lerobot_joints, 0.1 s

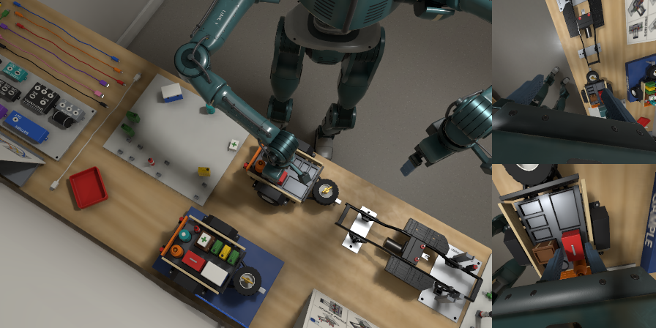R joints 78 31 -93 89 80 -81 -7, 488 -128 960, -1 -1 -100, 92 -40 0, 42. L joints 122 31 -105 75 -65 99 -103, 516 187 1269, 0 0 -100, 57 -82 0, 110. Torso joints 503. Base. Camera 880 -163 2172, -32 -4 -95, -13 99 0
{"right_j1.pos": 78.0, "right_j2.pos": 30.6, "right_j3.pos": -92.8, "right_j4.pos": 88.6, "right_j5.pos": 80.0, "right_j6.pos": -81.5, "right_j7.pos": -7.3, "right_grip.pos": 38, "left_j1.pos": 122.2, "left_j2.pos": 31.0, "left_j3.pos": -105.0, "left_j4.pos": 75.1, "left_j5.pos": -64.6, "left_j6.pos": 99.2, "left_j7.pos": -103.0, "left_grip.pos": 100, "t1.pos": 502.7, "forward.pos": 0.0, "left.pos": 0.0, "turn_left.pos": 0.0}

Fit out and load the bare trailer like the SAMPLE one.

{"right_j1.pos": 79.7, "right_j2.pos": 34.2, "right_j3.pos": -91.5, "right_j4.pos": 90.4, "right_j5.pos": 82.1, "right_j6.pos": -83.9, "right_j7.pos": -9.5, "right_grip.pos": 25, "left_j1.pos": 122.1, "left_j2.pos": 30.9, "left_j3.pos": -105.0, "left_j4.pos": 75.1, "left_j5.pos": -64.6, "left_j6.pos": 99.2, "left_j7.pos": -103.0, "left_grip.pos": 100, "t1.pos": 502.7, "forward.pos": 0.0, "left.pos": 0.0, "turn_left.pos": 0.0}
